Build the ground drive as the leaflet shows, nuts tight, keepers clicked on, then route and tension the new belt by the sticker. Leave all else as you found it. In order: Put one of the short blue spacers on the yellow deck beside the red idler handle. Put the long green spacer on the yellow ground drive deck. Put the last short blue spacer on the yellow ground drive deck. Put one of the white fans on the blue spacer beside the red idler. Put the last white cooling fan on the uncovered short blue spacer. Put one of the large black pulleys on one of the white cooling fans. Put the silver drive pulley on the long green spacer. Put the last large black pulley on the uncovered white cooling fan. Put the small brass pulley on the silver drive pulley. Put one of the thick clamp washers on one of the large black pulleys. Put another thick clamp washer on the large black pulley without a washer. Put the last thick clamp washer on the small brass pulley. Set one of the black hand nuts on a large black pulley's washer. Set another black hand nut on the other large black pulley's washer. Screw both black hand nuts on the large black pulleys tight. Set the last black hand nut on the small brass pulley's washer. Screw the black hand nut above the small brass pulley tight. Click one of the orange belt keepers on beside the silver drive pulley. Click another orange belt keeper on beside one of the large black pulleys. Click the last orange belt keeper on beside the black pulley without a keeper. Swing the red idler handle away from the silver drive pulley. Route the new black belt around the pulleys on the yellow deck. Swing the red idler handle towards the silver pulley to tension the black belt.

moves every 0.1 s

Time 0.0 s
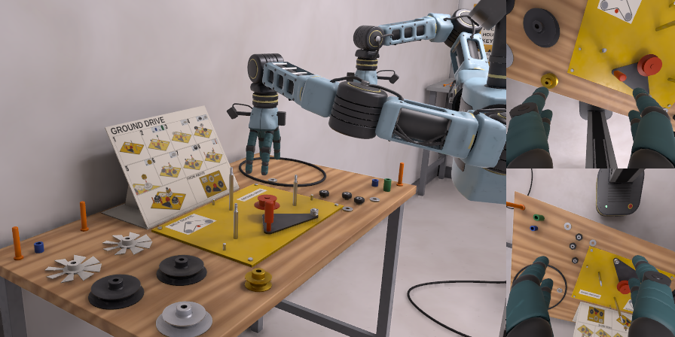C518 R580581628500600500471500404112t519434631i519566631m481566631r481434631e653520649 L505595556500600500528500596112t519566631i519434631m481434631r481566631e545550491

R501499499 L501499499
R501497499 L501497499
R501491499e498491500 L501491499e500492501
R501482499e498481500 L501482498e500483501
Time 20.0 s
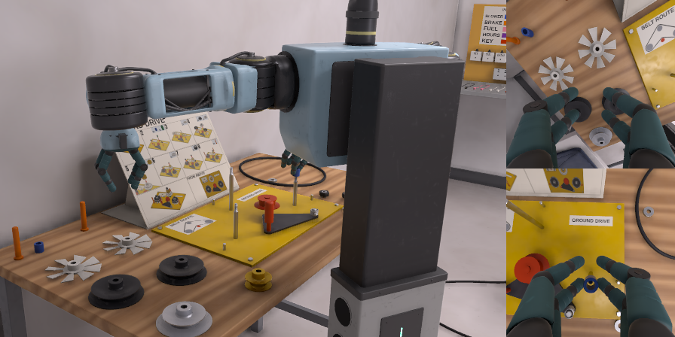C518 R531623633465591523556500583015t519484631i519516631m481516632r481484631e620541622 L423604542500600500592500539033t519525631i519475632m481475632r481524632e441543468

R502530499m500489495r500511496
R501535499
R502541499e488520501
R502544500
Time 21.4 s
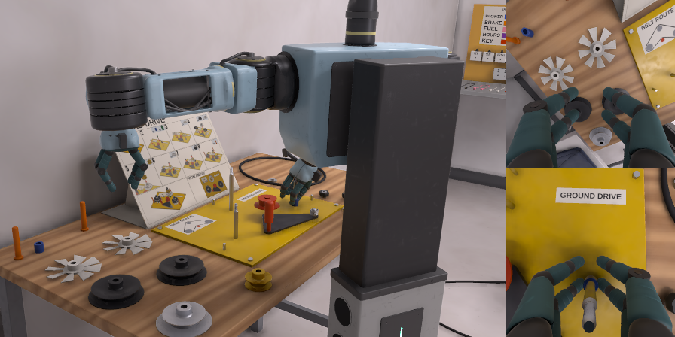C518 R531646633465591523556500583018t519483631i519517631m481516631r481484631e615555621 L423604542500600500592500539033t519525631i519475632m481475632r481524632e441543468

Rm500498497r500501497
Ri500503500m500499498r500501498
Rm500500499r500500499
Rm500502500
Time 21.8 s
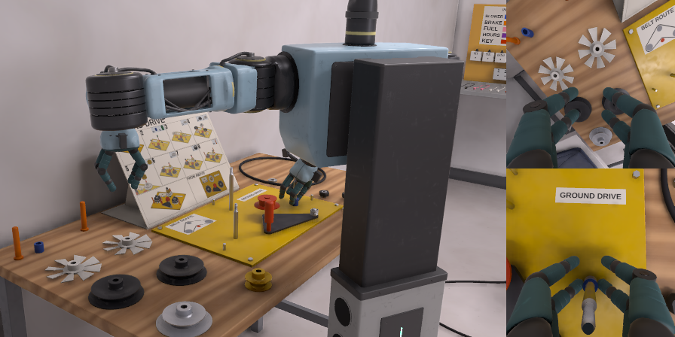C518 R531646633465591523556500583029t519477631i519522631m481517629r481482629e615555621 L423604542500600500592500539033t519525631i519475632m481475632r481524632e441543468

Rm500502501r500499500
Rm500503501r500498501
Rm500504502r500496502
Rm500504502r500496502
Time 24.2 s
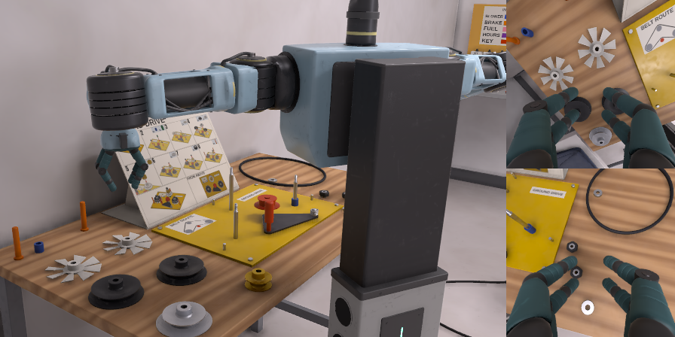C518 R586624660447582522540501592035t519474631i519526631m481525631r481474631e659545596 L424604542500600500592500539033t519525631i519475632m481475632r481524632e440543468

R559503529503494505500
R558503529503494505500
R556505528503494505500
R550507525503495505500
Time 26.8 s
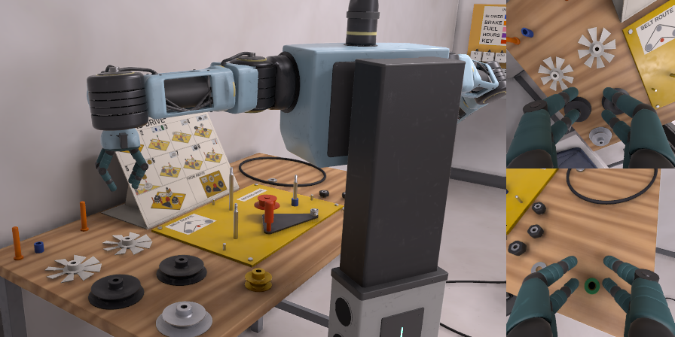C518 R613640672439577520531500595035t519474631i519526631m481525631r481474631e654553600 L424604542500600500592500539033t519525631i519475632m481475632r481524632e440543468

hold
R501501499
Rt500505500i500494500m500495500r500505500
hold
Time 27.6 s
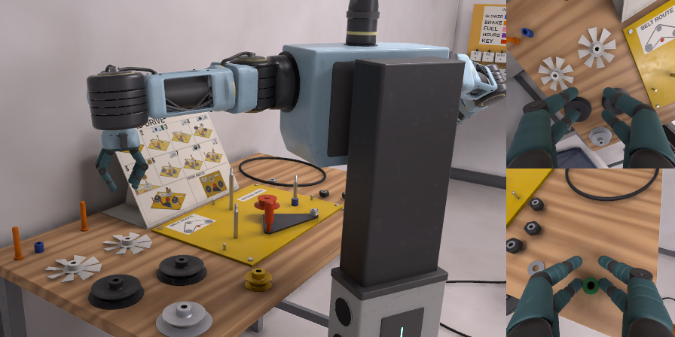C518 R613642672439577520531500595021t519481631i519519631m481519631r481480631e654554600 L424604542500600500592500539033t519525631i519475632m481475632r481524632e440543468

Rt500515494i500476489m500477490r500523490
Rt500523488i500465478m500464479r500535479
Rt500518491i500473483m500467481r500533482
Rt500491504i500514506m500500501r500500501
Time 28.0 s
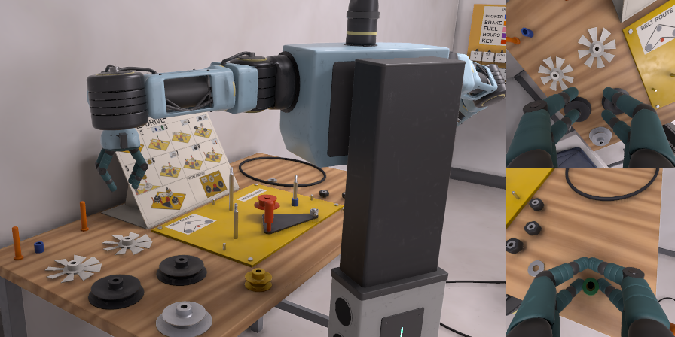C518 R613642672439577520531500595000t519492627i519502625m481516630r481484630e654554600 L424604542500600500592500539033t519525631i519475632m481475632r481524632e440543468

Rt500490504i500515506
Ri500515505m500500501
hold
Ri500503501
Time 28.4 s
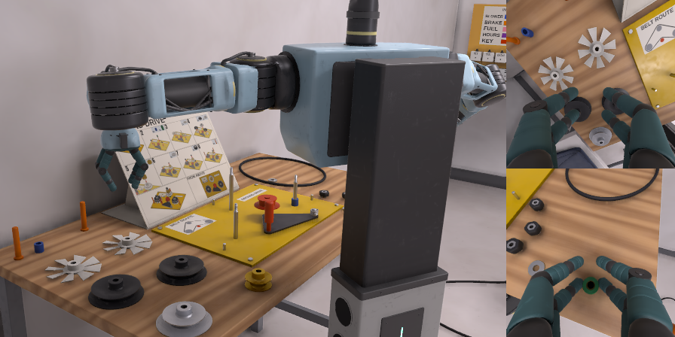C518 R613642672439577520531500595017t519483631i519516630m481518632r481481631e654554600 L424604542500600500592500539033t519525631i519475632m481475632r481524632e440543468

Rr500503500
Rm500497499
Rt500501500r500504500
R499496499
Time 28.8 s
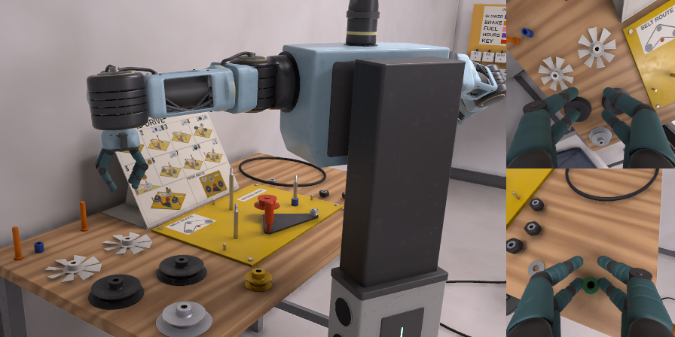C518 R613642672439577520531500595018t519483631i519517631m481518632r481482632e654554600 L424604542500600500592500539033t519525631i519475632m481475632r481524632e440543468

R499488499r500504499
R493477496m500496498
R483466492r500504498
R469464486r500504498
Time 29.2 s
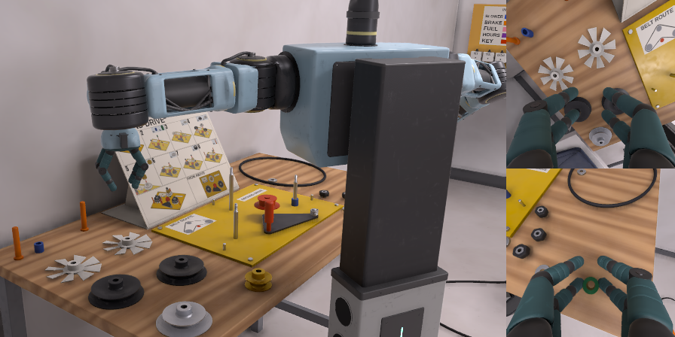C518 R610636671439577520531500595018t519483631i519517631m481518631r481482632e657551598 L424604542500600500592500539033t519525631i519475632m481475632r481524632e440543468

R455470480500500501500m500495499
R446477476r500505498
R441482475
R440483475
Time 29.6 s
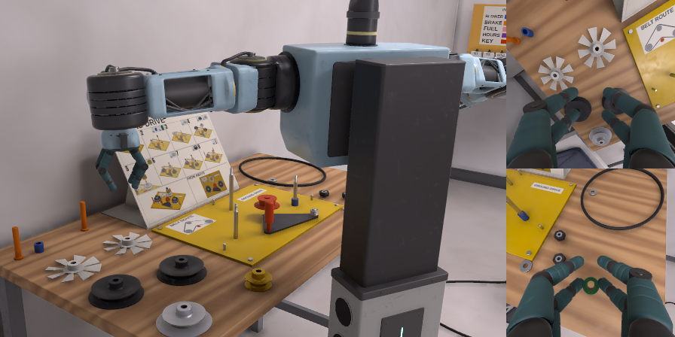C518 R593627665439577520531500595017t519483631i519517631m481518631r481483631e660548595 L424604542500600500592500539033t519525631i519475632m481475632r481524632e440543468

R440483474m500494498
R441483473
R441483473m500493498r500505498
R441484474
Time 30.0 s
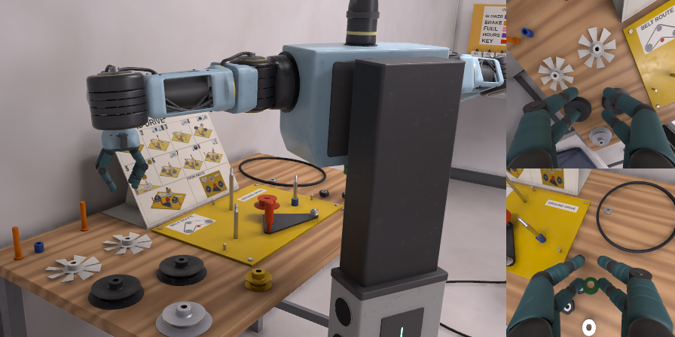C518 R573622657439577520531500595017t519483631i519517631m481518631r481482631e657547598 L424604542500600500592500539033t519525631i519475632m481475632r481524632e440543468

R441484474r500506498
R441484474
R441483474m500493498e472499525
R441484474e469498526
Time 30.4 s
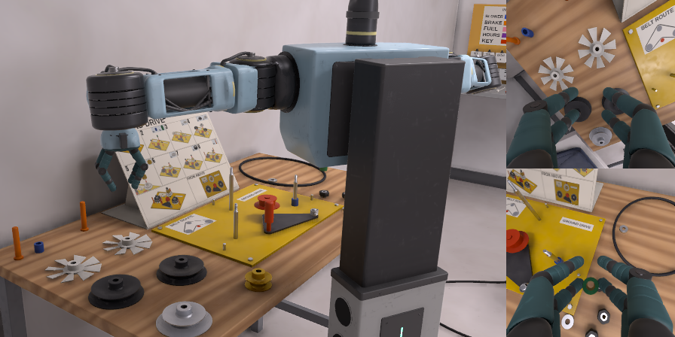C518 R552616648439577520531500595017t519483631i519517631m481517631r481482631e650548606 L423604542500600500592500539033t519525631i519475632m481475632r481524632e440543468

R441484474r500507498
R441484474
R441483475
R442483474e454502522
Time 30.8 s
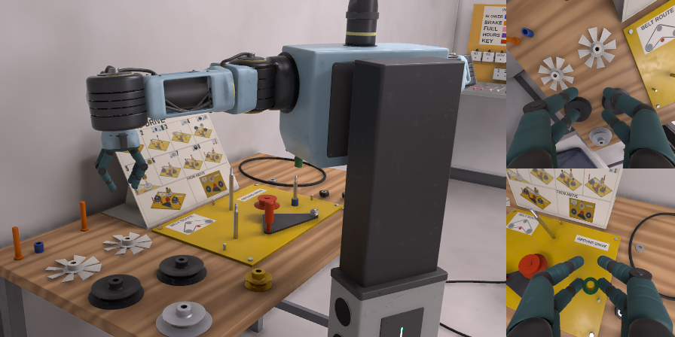C518 R531611640439577520531500595017t519483631i519517631m481517631r481482631e637548615 L423604542500600500592500539033t519525631i519475632m481475632r481524632e441543468

R442483474m500492498r500508498e449500520
R442483474e446500517
R442484474e444501513
R442484474e442500510 Le501501501
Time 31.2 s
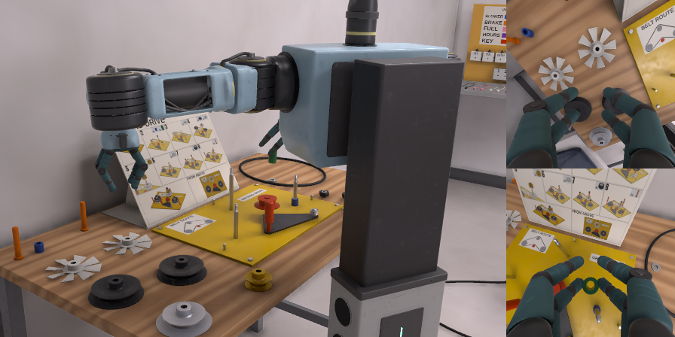C518 R513606633439577520531500595017t519483631i519517631m481517631r481482631e619548621 L423604542500600500592500539033t519525631i519475632m481475632r481524632e441543468

R442484474m500492497e442497506
R443485475r500509497
R445486476
R455494480m500492497
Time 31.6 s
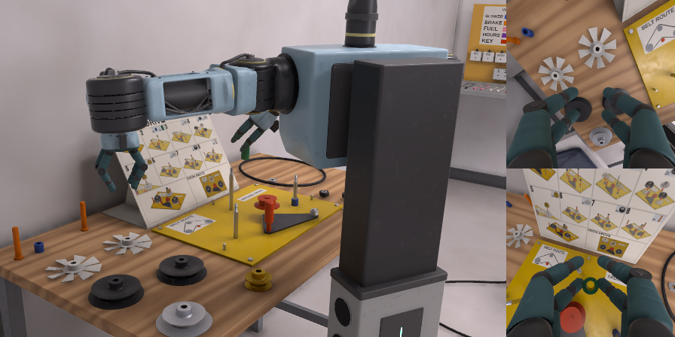C518 R492601625439577520531500595017t519483631i519517631m481517631r481482631e599547623 L423604542500600500592500539033t519525631i519475632m481475632r481524632e441544468

R472505486
R487511493
Rm500491497r500510497
hold
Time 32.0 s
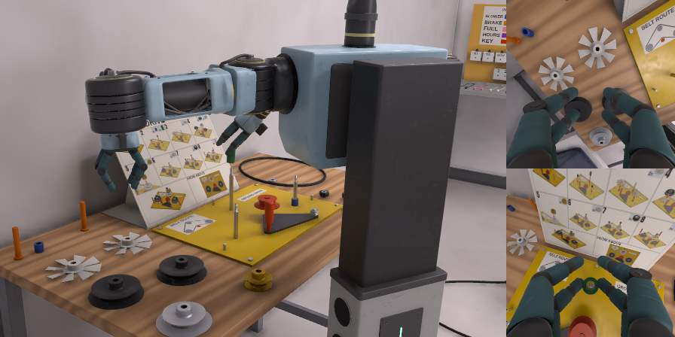C518 R482603621439577520531500595017t519483631i519517631m481517631r481482631e591550622 L423604542500600500592500539033t519525631i519475632m481475632r481524632e441544468

hold
hold
hold
hold
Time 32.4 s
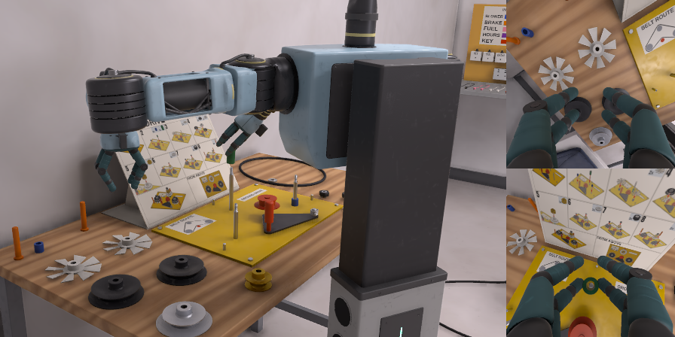C518 R482603621439576520531500595017t519483631i519517631m481517631r481483631e591550622 L423604542500600500592500539033t519525631i519475632m481475632r481524632e441544468

Rr500510497
R503499500
R503499500
Rr500511496
hold
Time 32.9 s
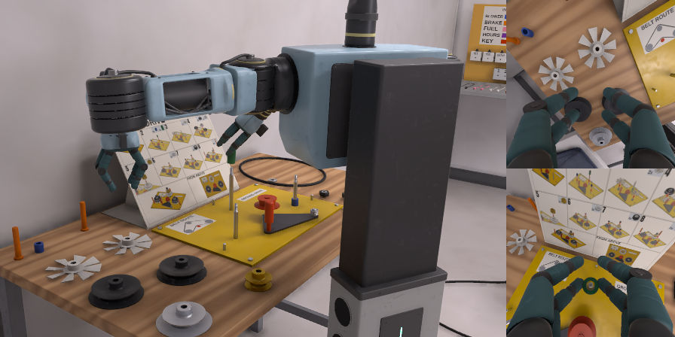C518 R482603621439576520531500595017t519483631i519517631m481517631r481483631e591550622 L423604542500600500592500539033t519525631i519475632m481475632r481524632e441544468

Rm500490496
hold
hold
R501505499r500511496
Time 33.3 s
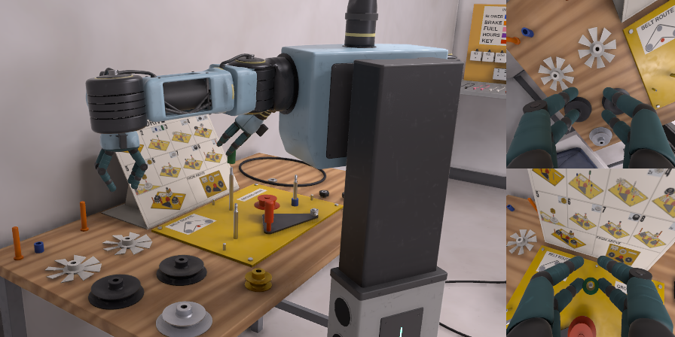C518 R482603621439576520531500595017t519483631i519517631m481517631r481483631e591550622 L423604542500600500592500539033t519525631i519475632m481475632r481524632e441544468

R501511499e498502499
R501517499
R501521500m500489497
R502524500
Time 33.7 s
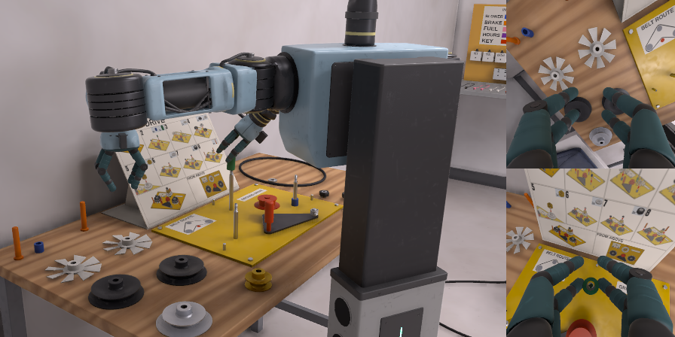C518 R482609621439576520531500595017t519483631i519517631m481517631r481483631e591552621 L423604542500600500592500539033t519525631i519475632m481475632r481524632e441544468

R502526499
R502531499
R501536499r500512496e496517495
R501540499
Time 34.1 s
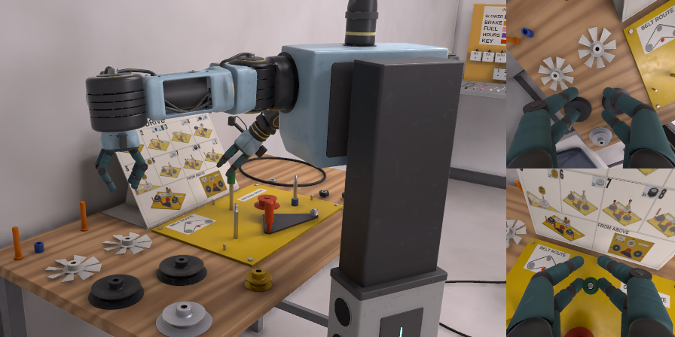C518 R482619621439576520531500595017t519483631i519517631m481517631r481483631e590558620 L423604542500600500592500539033t519525631i519475632m481475632r481524632e441544468

R501541499m500488496
R502541500
R502540500
R502534500e494517492
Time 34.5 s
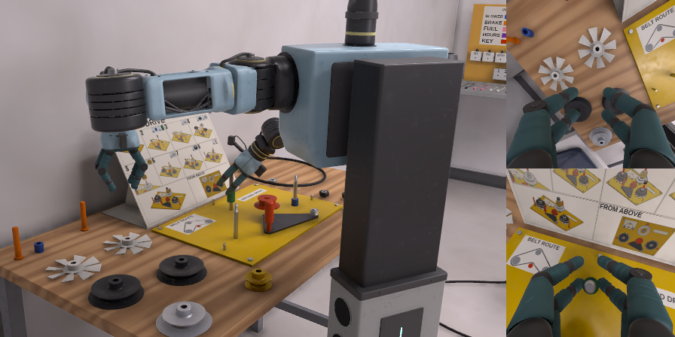C518 R482635621439576520531500595017t519483631i519517631m481517631r481483631e588565617 L423604542500600500592500539033t519525631i519475632m481475632r481524632e441544468

R502526499e494513493
R502515499e496507496
Rm500488495
hold
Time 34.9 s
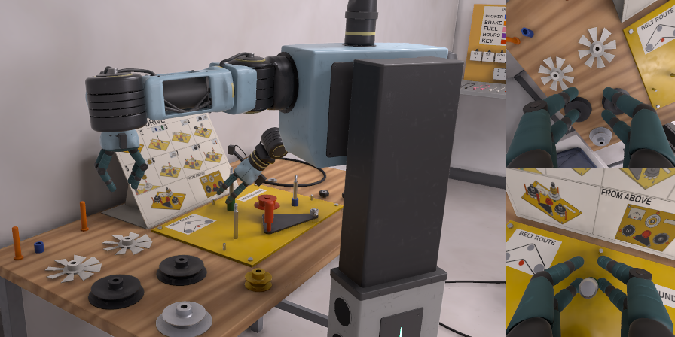C518 R482640621439576520531500595017t519483631i519517631m481517631r481483631e587568616 L423604542500600500592500539033t519525631i519475632m481475632r481524632e441544468

hold
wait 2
Rt500493501i500507500m500496497r500504497
Rm500497497r500503497
Rt500494500m500498497r500502497
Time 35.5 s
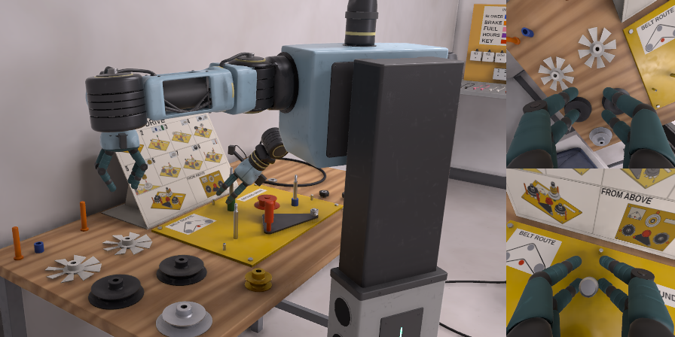C518 R482640621439576520531500595026t519479631i519521631m481518630r481482630e587569616 L423604542500600500592500539033t519525631i519475632m481475632r481524632e441544468

Rm500499498r500501498
Rm500500499r500500499
Rm500501500r500499499
Rm500502500r500498500
Rm500503501r500498500
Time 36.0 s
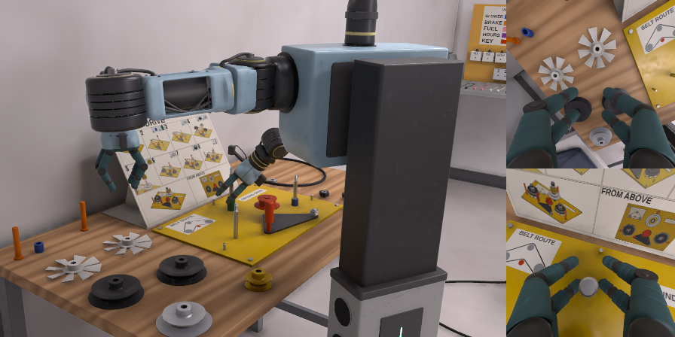C518 R482640621439576520531500595031t519476631i519524631m481519629r481481629e587569616 L423604542500600500592500539033t519525631i519475632m481475632r481524632e441544468

Rm500504501r500496501
Rm500504502r500496502
hold
hold
R501491499t500496500i500504500m500505500r500495500 L496502500501495502500
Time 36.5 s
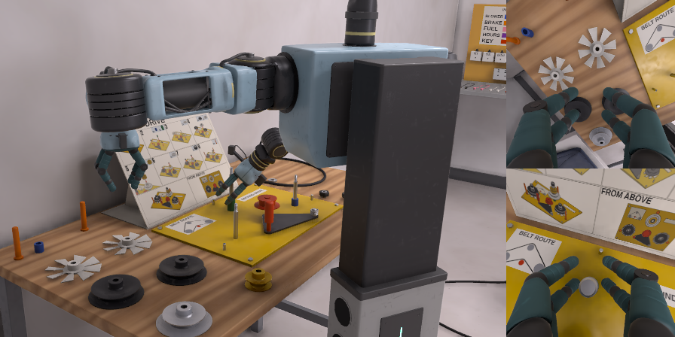C518 R482640621439576520531500595032t519476631i519524631m481524631r481476631e587569616 L423604542500600500592500539033t519525631i519475632m481475632r481524632e441544468

R501481499r500496500 L488506501501488503500
R501465500 L476513502502477506500
R501451500e505473511 L465519504502467509500
R501440500e505466512 L457524505502459512500
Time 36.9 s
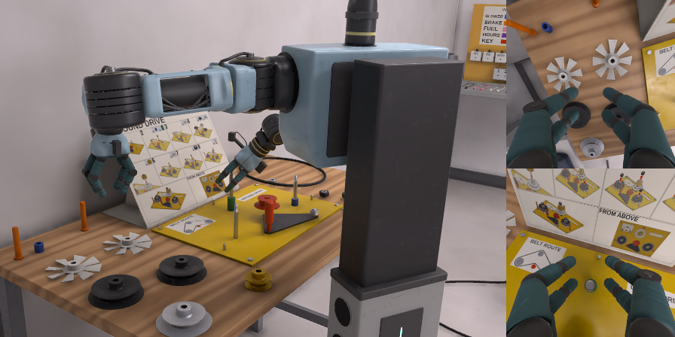C518 R482628621438576520531500595039t519472631i519528631m481528631r481472631e588564618 L414609543493600501577505563033t519525631i519475632m481475632r481524632e439543469

R505438500500500499500e509463512 L452526506503455513500
R522451502499500497500 L450527507503453514500
R541469506498500494500 L449527507503452514500
R557485508497500491500 L449527507503452514500
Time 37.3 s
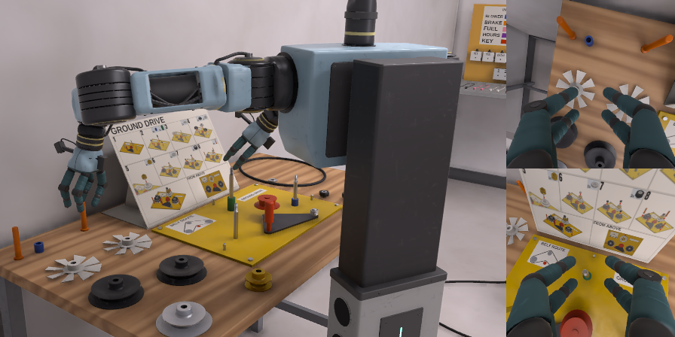C518 R490613622442579519531500595039t519472631i519528631m481528631r481472631e595553622 L396619546480598495531511595033t519525631i519475632m481475632r481524632e434543478

R565494510497500490500e548481506 L449527507503452515500
R567498510497500490500 L449528507503452515500
R568500510497500489500 L448528507503452515500
R568500509496500489500 L450526507503454514500e488509559
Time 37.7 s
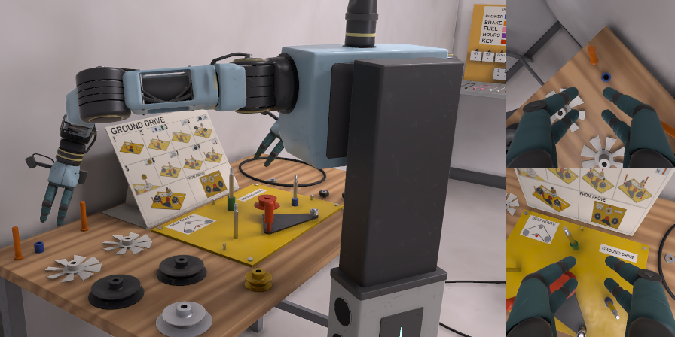C518 R513612625451586517532499595039t519472631i519528631m481528631r481472631e612548623 L378629549470594484473508596033t519525631i519475632m481475632r481525632e429546493

R568501509496500489500 L454524507503457513500
R568501509496500489500 L463518506503466512500
R568501509496500489500e546490485 L474512504502476509500
R569501509496500489500e545490482 L486506502501486506500
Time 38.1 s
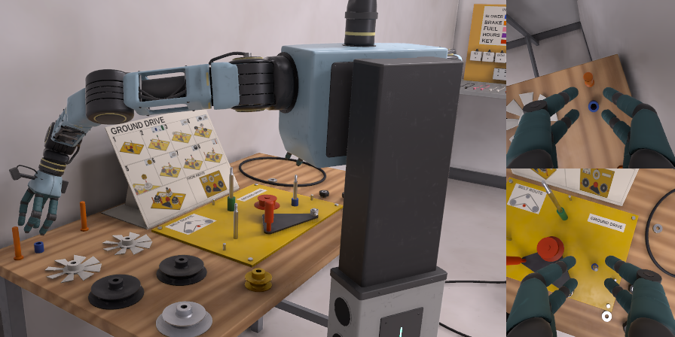C518 R536612628462591513531500595039t519472631i519528631m481528631r481472631e630544618 L366635551468591474439501579033t519525631i519475632m481475632r481525632e427550511

R569500509496500489500
R568501509496500489500
R568501510497500489500
R568501510497500489500
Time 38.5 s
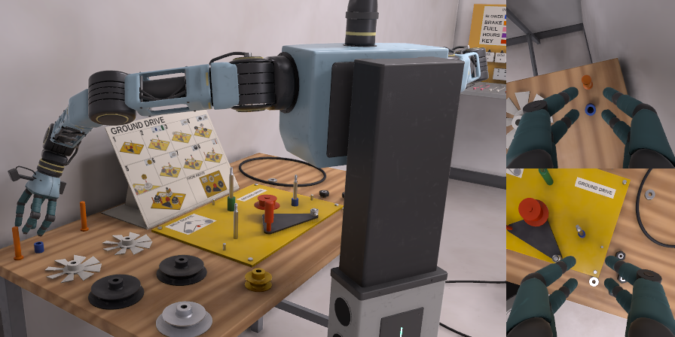C518 R559612631473596509531500595039t519472631i519528631m481528631r481472631e645542610 L365636551468591473436500577033t519525631i519475632m481475632r481525632e428551514

R568501510497500489500
R568501509496500489500
R568501509496500489500
R569501510496500489500
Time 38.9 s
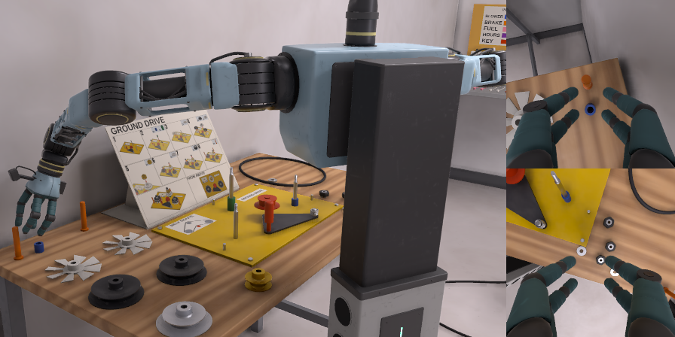C518 R582612634484599505531500595039t519472631i519528631m481528631r481472631e657543599 L365636551467591473436500577033t519525631i519475632m481475632r481525632e428551514

R568501510497500489500
R567501510497500489500
R563501509497500489500
R551501507497500491500
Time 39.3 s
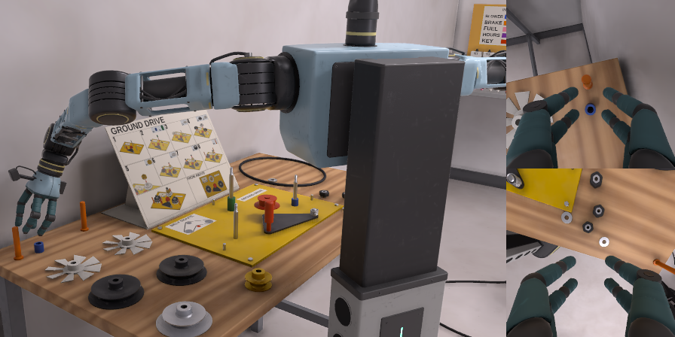C518 R602613636494600502531500595039t519472631i519528631m481528631r481472631e664543589 L365636551467591473436500577033t519525631i519475632m481475632r481525632e428551514

R537501504498500493500
R522500502
hold
hold
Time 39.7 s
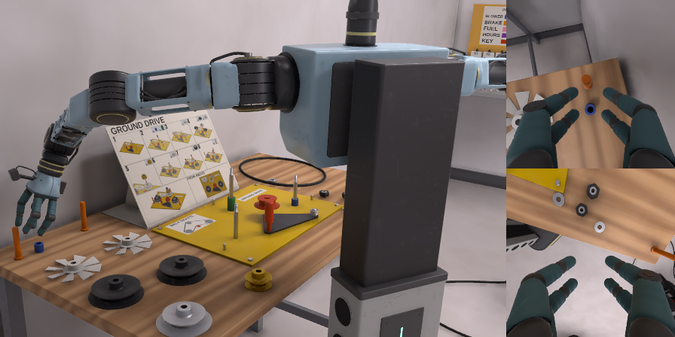C518 R611613637500600500531500595039t519472631i519528631m481528631r481472631e666543585 L365636551467591473436500577033t519525631i519475632m481475632r481525632e428551514

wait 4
R500500499
hold
hold
L501505499
L501512499
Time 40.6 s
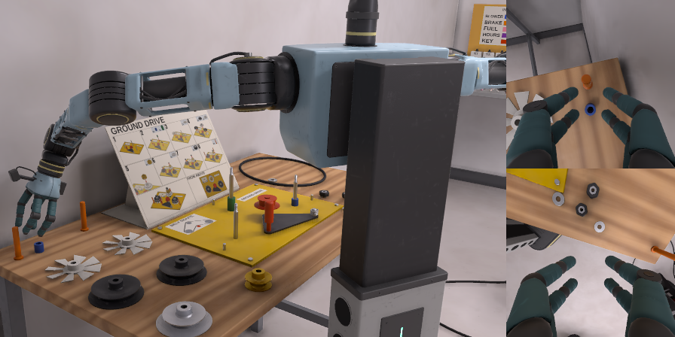C518 R611613637500600500531500595039t519472631i519528631m481528631r481472631e666543586 L365637551467591473436500577033t519525631i519475632m481475632r481525632e428551514

L501520499
L501525499
L501524499
L502520499
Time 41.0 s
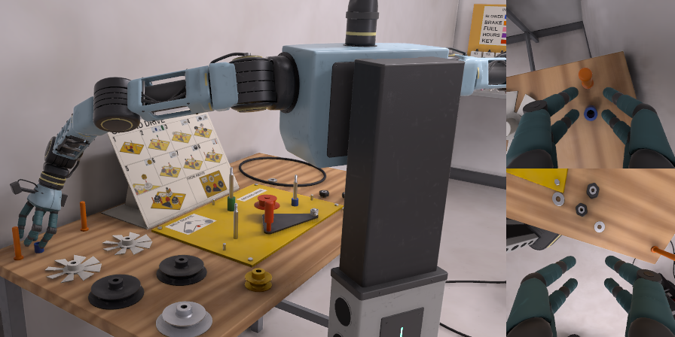C518 R611613638500600500531500595039t519472631i519528631m481528631r481472631e666543586 L365645551467591473436500577033t519525631i519475632m481475632r481525632e429555518

L501512499
R501500499
L501501499
Lt500494500i500506500m500506500r500494500
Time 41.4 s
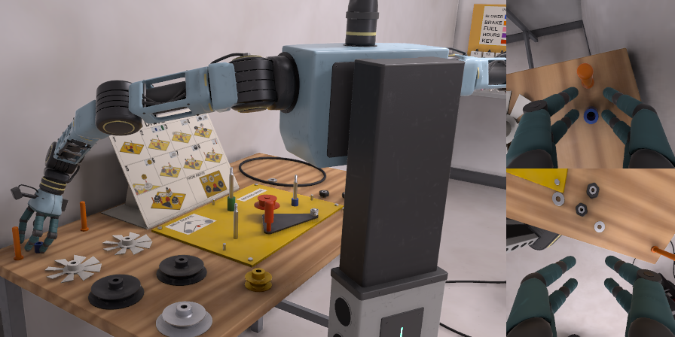C518 R611613637500600500531500595039t519472631i519528631m481528631r481472631e666543586 L365647551467591473436500577033t519525631i519475632m481475632r481524632e429557519

hold
Lt500494500i500506500m500506500r500494500
Lt500498499i500502499m500502499r500498499
Lt500489496i500516494m500516494r500484494
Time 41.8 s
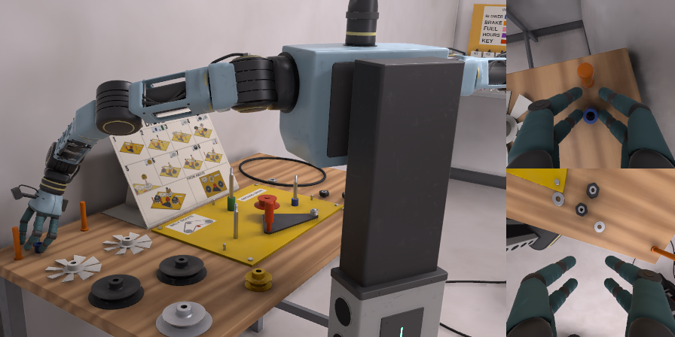C518 R611613638500600500531500595039t519472631i519528631m481528631r481472631e666543586 L365647551467591473436500577020t519518631i519481631m481481631r481518631e429557519

Lt500498499i500503499m500503499r500497499
Lt500488495i500519492m500520492r500480492
Lt500481490i500529482m500535479r500465479
Lt500477486i500533476m500541472r500460472
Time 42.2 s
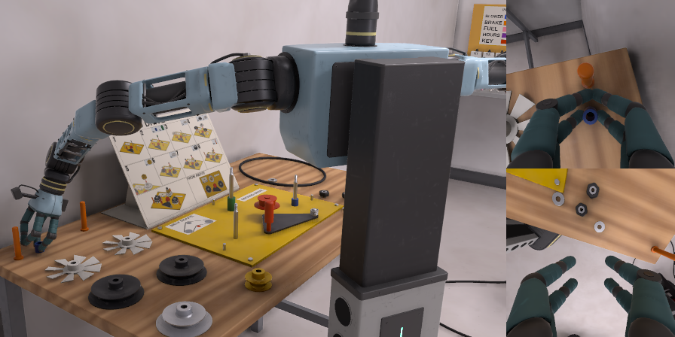C518 R611613638500600500531500595039t519472631i519528631m481528631r481472631e666543586 L365647551467591473436500577000t519507627i519497625m481484630r481515630e429557519

Lt500508505i500488506m500500501r500500501
Lt500510505i500486506m500500501r500501501
hold
hold
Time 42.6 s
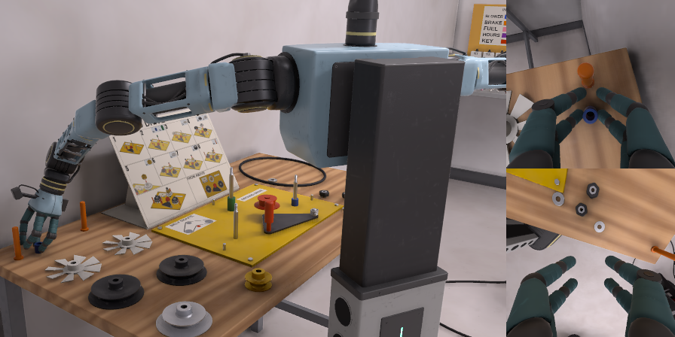C518 R611613638500600500531500595039t519472631i519528631m481528631r481472631e666543586 L365647551467591473436500577012t519515631i519487630m481482632r481517631e429557519

L502492500t500501500i500497501m500503500r500498500
L507485501
L523481503m500504499
L540481505t500499500i500501500r500497499
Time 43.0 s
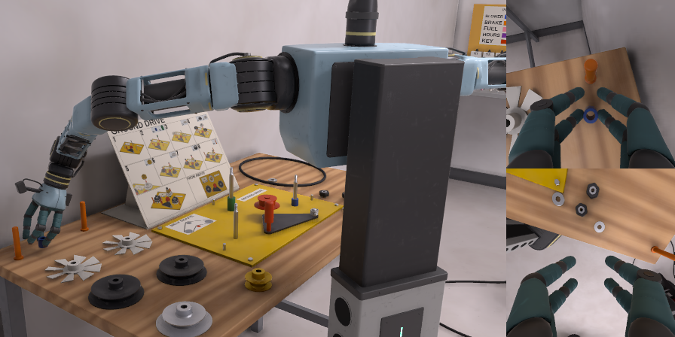C518 R611613638500600500531500595039t519472631i519528631m481528631r481472631e666543586 L369643551467591473436500577016t519516631i519484631m481483632r481518632e428554516

L554481507r500496499
L561482509500499499500m500504499
L564482510
L564483510m500504498r500495498
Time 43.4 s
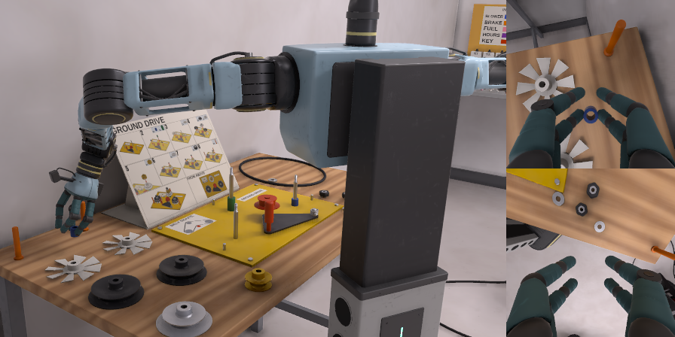C518 R611613637500600500531500595039t519472631i519528631m481528631r481472631e666543586 L390637554467591473436499577014t519515631i519485631m481483632r481517632e427549506

L565483510m500505498
L564483509
L565483509r500495498e499494503
L564483509r500494498e499495507
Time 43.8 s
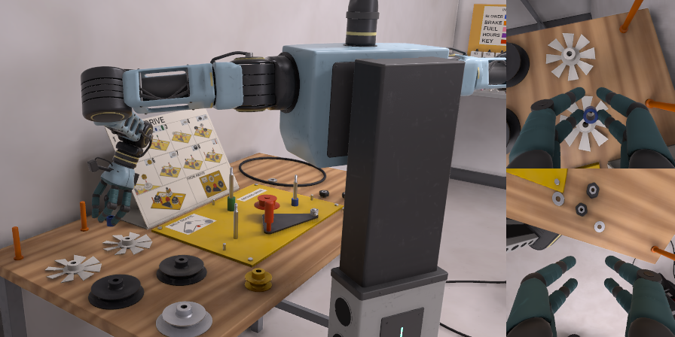C518 R611613637500600500531500595039t519472631i519528631m481528631r481472631e666543586 L411631557467591473436499577014t519515631i519485631m481483632r481517631e427547503

L565484510m500506498
L565484510
L565483510r500494498
L565483509
